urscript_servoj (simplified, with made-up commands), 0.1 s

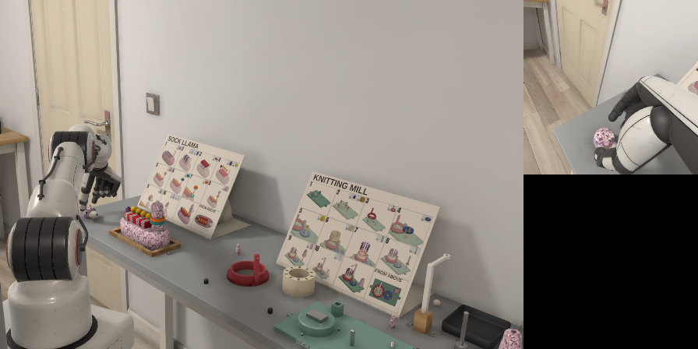R joints -32 67 41 -5 36 16, 802 524 879, -7 33 -94, 98 19 -1, 36, tips 21 27 177, 21 107 179, 9 62 105, -14 57 94, -30 55 85. Torso joints 520. Base. Camera -669 -732 1552, 89 36 -29, 39 -92 3
servoj([-0.5557, 1.1720, 0.7169, -0.0805, 0.6273, 0.2734])
rq_move(188)
set_thumb([0.021, 0.027, 0.177])
set_index([0.021, 0.107, 0.179])
set_middle([0.009, 0.062, 0.105])
set_ring([-0.014, 0.057, 0.094])
set_little([-0.030, 0.055, 0.085])
set_torso([0.520])
set_base([0.000, 0.000, 0.0000])

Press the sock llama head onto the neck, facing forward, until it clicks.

servoj([-0.5562, 1.1973, 0.7189, -0.0688, 0.5943, 0.2794])
rq_move(200)
set_thumb([0.021, 0.031, 0.177])
set_index([0.021, 0.100, 0.179])
set_ring([-0.014, 0.058, 0.094])
set_little([-0.030, 0.055, 0.084])
set_base([0.000, 0.000, -0.0001])
